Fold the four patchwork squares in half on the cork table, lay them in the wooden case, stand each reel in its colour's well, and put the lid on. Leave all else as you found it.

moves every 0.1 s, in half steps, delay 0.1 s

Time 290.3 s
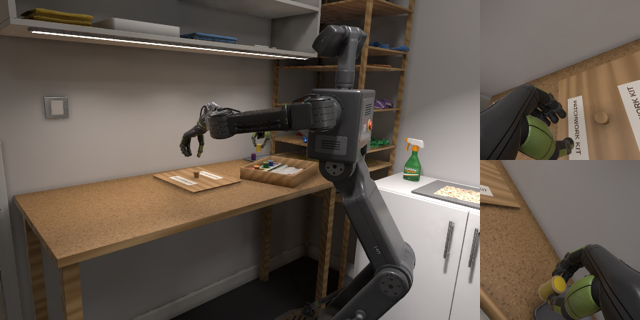C512 R533582719483598504404482523023t515529624i524568625m506566625r490542556l478541551e617572674 L456578625501600500591500459031t515476624i521430625m504430626r487430622l473428609e491533538

R504498422498512499500
R506496423498512499500
R504496422500512500500
R503498424500512500500
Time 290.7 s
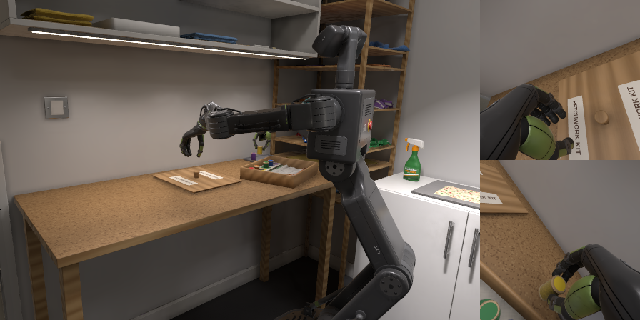C512 R534582703484598506407483532023t515529624i524568625m506566625r490542556l478541551e622579667 L456578626501600500591499459031t515476624i521430625m504430626r487430622l473428609e491533538

R503498424500512500500
R505496425500512500500
R505498425500512500500
R505502425500514500500
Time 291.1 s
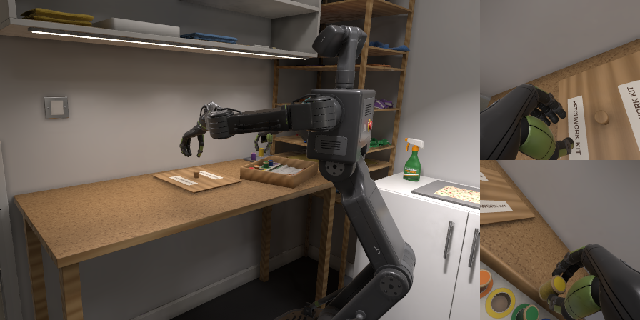C512 R534582687484598508411482541023t515529624i524568625m506566625r490542556l478541551e623584661 L456578626501600500591499459031t515476624i521430625m504430626r487430622l473428609e491533539

R504512429498512499500
R502534452498508499500
R502554475
R501552491
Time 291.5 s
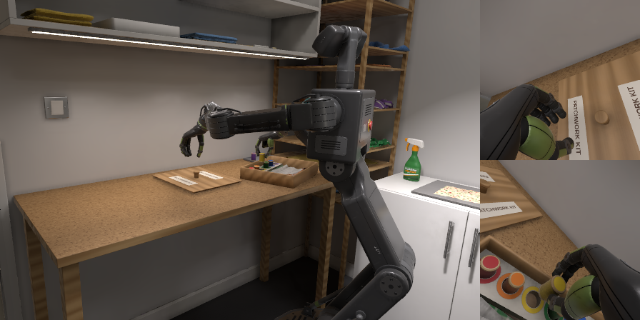C512 R535588674485598508414483548023t515529624i524568625m506566625r490542556l478541551e624589653 L455578625501600500591500459031t515476624i521430625m504430626r487430622l473428609e491533539

R501536498
R501518498
hold
hold
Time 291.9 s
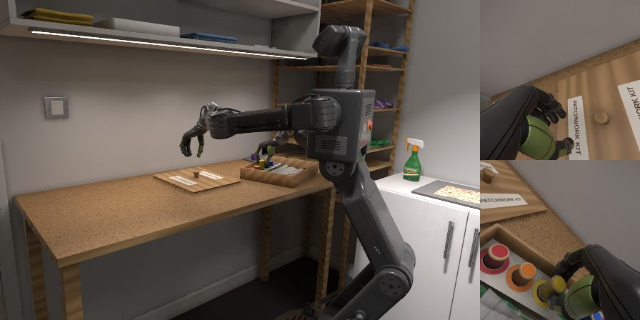C512 R535595674485599508414483548023t515529624i524568625m506566625r490542556l478541551e628591649 L456578626501600500591500459031t515476624i521430625m504430626r487430622l473428609e491533539

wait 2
R500496500
hold
R500498500
R501500498
